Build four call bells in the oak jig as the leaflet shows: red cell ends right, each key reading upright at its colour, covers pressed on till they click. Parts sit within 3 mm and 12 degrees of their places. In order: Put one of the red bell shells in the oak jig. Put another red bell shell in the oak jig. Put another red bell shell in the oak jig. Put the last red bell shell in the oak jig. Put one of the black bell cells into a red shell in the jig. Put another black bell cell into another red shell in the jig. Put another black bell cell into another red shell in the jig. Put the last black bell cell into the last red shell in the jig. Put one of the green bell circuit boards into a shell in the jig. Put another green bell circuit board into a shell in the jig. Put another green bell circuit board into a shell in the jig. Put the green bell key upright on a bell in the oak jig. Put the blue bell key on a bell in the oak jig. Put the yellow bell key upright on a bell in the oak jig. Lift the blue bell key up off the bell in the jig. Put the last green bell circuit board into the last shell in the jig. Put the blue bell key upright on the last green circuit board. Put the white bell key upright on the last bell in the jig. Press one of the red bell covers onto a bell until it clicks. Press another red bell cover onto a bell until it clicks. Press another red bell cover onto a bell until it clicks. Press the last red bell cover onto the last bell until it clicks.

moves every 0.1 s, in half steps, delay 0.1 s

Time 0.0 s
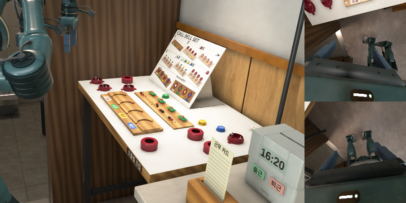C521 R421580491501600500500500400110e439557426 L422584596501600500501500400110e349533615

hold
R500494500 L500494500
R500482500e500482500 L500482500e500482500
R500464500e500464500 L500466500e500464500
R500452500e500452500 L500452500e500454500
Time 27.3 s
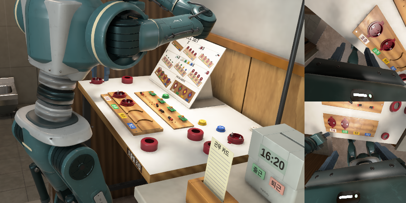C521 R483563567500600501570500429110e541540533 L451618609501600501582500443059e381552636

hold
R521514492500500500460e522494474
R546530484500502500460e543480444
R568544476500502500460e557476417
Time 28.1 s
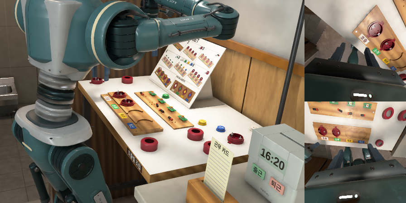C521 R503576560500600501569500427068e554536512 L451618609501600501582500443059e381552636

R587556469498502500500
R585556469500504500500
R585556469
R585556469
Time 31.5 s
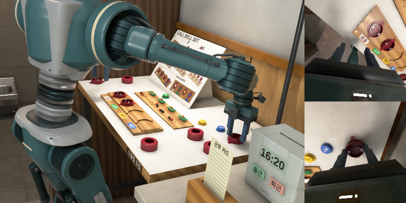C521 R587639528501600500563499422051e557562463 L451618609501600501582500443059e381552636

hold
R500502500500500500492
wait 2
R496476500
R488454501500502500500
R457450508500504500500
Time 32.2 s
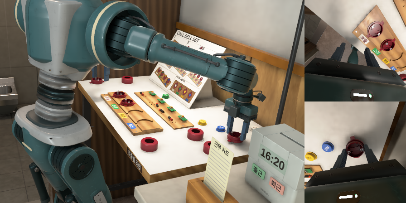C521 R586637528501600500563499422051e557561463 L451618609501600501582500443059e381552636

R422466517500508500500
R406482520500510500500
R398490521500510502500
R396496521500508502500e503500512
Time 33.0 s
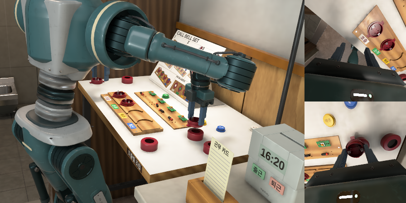C521 R547629537501600500552500414051e558560464 L451618609501600501582500443059e381552636

R398496521500510502500
R398496521500510500500
R398496521500508500500
R400502521500508500500
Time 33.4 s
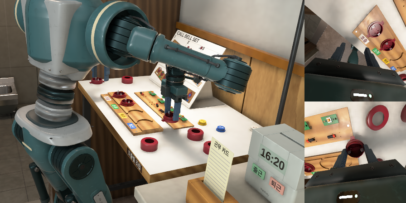C521 R525628542501600500545500411051e558565474 L451618609501600501582500443059e381552636

R404510520500508502500
R422516515
R445518511
R469514505
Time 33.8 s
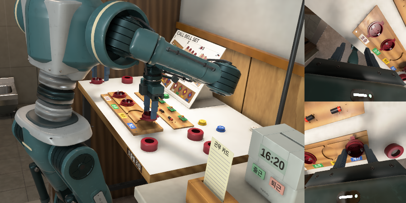C521 R508630546501600500542500409051e556572489 L451618610501600501582500443059e381552636

R488506503
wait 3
R500500500
hold
hold
R502512502
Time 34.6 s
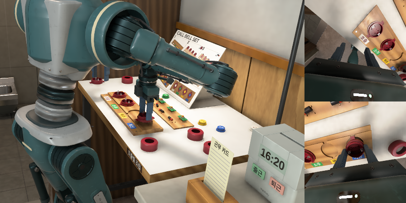C521 R503632546501600500542500409051e554574492 L451618609501600501582500443059e381552636

R502524502
R502524500
R500516500
R500510500500500498500
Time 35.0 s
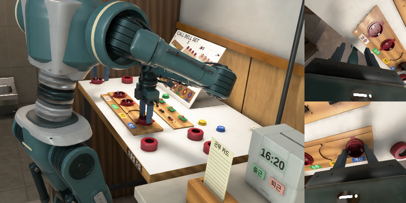C521 R504635547500600500542500409051e554576492 L451618609501600501582500443059e381552636

hold
R500502500
hold
hold
R500502500500500500514 L496504520500510500505
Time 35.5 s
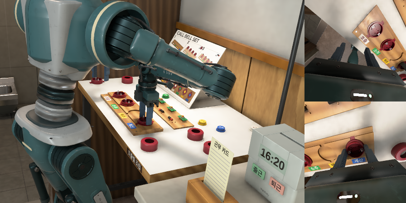C521 R504637547501600500542500409051e554576492 L451618609501600501582500443059e381552636

R500498500500500500508 L490508541500524500500
R500474500 L487510563500534500500
R502448496500504500500 L483512575500540500500
R520434482500520500500 L483514581500544500500
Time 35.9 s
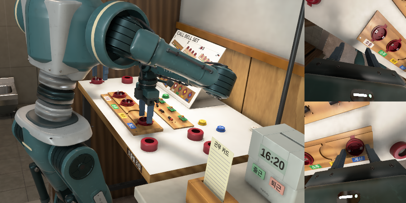C521 R504633547501600501542500409059e554576492 L449620620501600500570500429064e377552635

R538436461500542500483 L483514581500546500500
R553452444500560500500e519460417 L483512581500546500500
R560472435498568500500 L483512581502546500500
R564480433498572500500 L483514583502546500500
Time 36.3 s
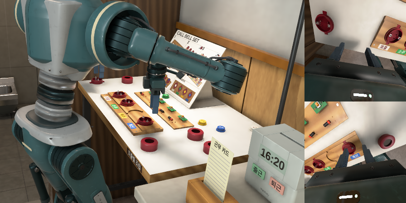C521 R512621537501600501509501400042e558568482 L445623637501600500542499409064e372551633

R564482431500574500500 L483514583500546500500
R564482431500574500500 L483518583500542500500
R562482431500574500500 L485522581502534500500e512500505
R564482431500574500500 L486524569502522500500e517498508
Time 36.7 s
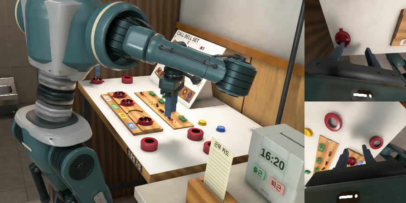C521 R524617524501600501461501408042e556560457 L442626653501600499515499401064e372552633

R564482431500572500500 L490522551502510500500e514502505
R566486431500566500500 L494514528
R564494431500560500500 L499506512
R555508441498540500500
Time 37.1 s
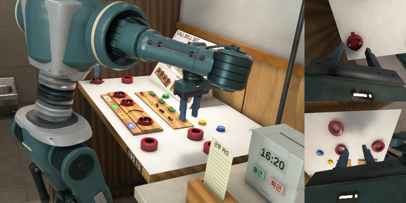C521 R538614509501600501419501441042e546550435 L440630664501600500504500400064e375552634

R542516455498518500500 L500500500
R524514474500506500500
R511506489
hold
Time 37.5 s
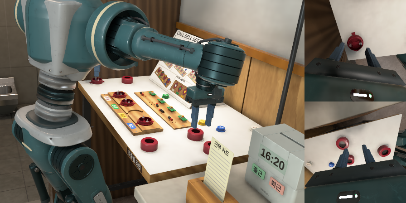C521 R547616499501600500409501458042e539544427 L440630665501600500505500400064e375552634

R500502500
hold
hold
hold
L500516500
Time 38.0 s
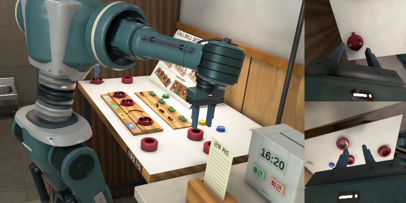C521 R548616499501600500409501458042e539544426 L440630665501600500505500400064e375552634

L500530500
L498534500
L500530500
L500522500
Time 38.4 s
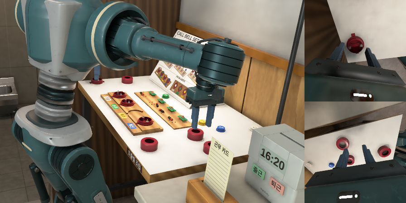C521 R548616499501600500409501458042e539544426 L439635665501600500505500400064e376554634

L500514500500502500479
L500508500
L500504500500500500500
hold
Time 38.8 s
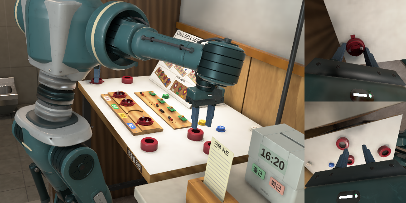C521 R548616499501600500409501458042e539544426 L440639665501600500504500400052e377555635

hold
L500476500
L500450496
L512434477
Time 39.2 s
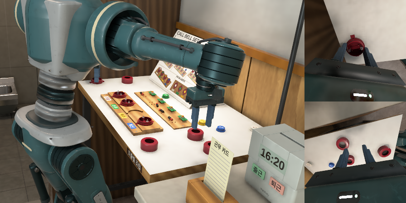C521 R548616499501600500409501458042e539544426 L440637665501600500504500400051e376554634

L526436452
L538460431
L547484416
L552498406498502500500e529502511
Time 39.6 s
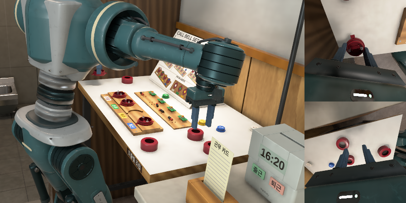C521 R548616499501600500409501458042e539544426 L444625656501600501504501400051e374551634

L552498406e541498514
L552498406500502500500e543502514
L552498406
L550498406
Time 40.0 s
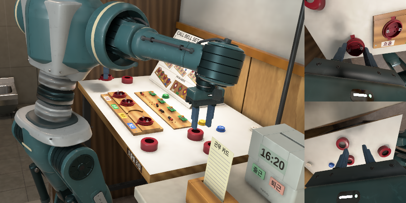C521 R548616499501600500409501458042e539544426 L455624635500600501503501400051e382552637

L552496406
L552496408498502500500
L550498408
L550498408e586510499
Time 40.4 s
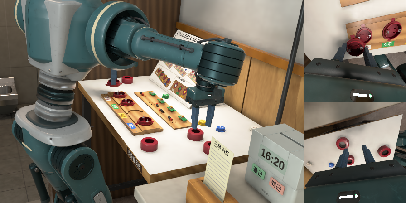C521 R548616499501600500409501458042e539544426 L467624615500600501502501400051e397555639

L552496406500502500500e595508494
L552496408e598510486
L550498406
L550498406
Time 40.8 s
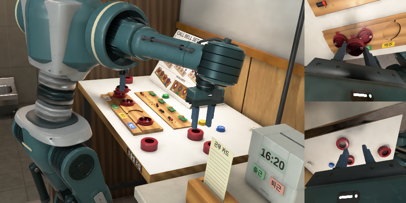C521 R548616499501600500409501458042e539544426 L477623595500600501501501400051e417558637

L550498408500502498500
L550504412
L545514420
L529532448
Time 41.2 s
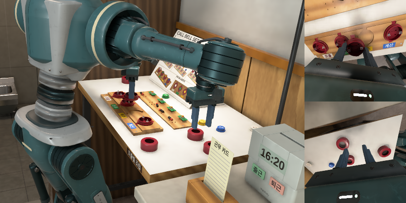C521 R548616499501600500409501458042e539544426 L488623575500600501501501400051e437561630

L512544479
L502534496498500500500
L500516500
hold
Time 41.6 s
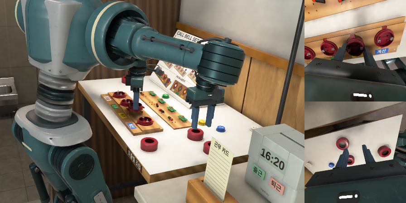C521 R548616499501600500409501458042e539544426 L492630568500600501501501400051e444567624

hold
hold
hold
hold
L500510502e500500500
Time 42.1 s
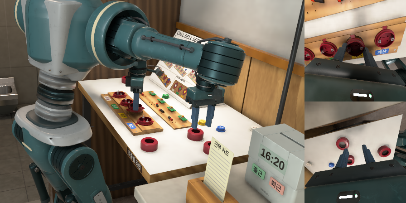C521 R548616499501600500409501458042e539544426 L492631568500600500500500400051e443567624

L500522502e502500498
L500522502e500506498
L500516500
L500510500
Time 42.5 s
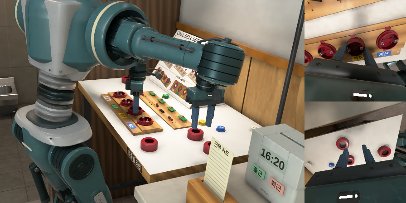C521 R548616499501600500409501458042e539544426 L492635568500600500500500400051e444568624

L500506500
hold
hold
L500500500500500500514
L500500500500500500508
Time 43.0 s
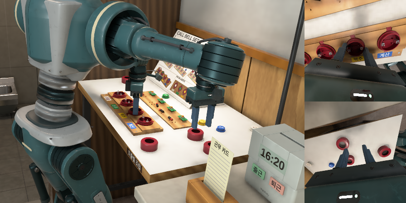C521 R548616499501600500409501458042e539544426 L492636569500600500501500400051e443569624

hold
hold
L500496500
L502476500500502500500
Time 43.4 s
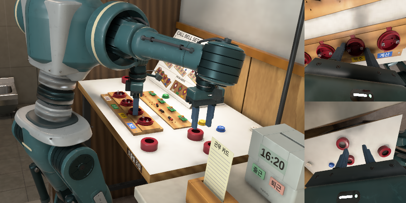C521 R548616499501600500409501458042e539544426 L492636569500600500501500400059e443569624

L506456503502506500500
L519456512506528505500
L532468519509552509460
L544484524513564513500
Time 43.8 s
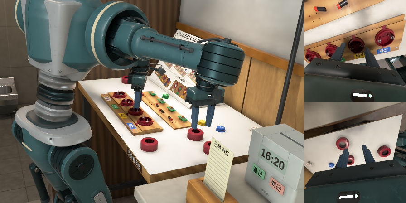C521 R548616499501600500409501458042e539544426 L495628570498600503486503401059e445564624

L546496526513568515500
L546500526511570517500
L546502526508568519500
L552506529508564519500
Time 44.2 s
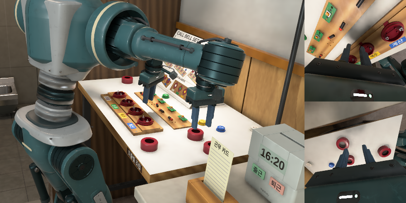C521 R548616499501600500409501458042e539544426 L505627576491599515439506421024e455559618

L558512529507556517500e540486459
L552518525503536510500
L540518520502516504500
L525514514
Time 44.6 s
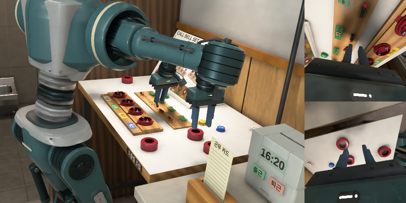C521 R548616499501600500409501458042e539544426 L516630581486597522416500446019e463557610

L512508505
L504502500
hold
L500500500
hold
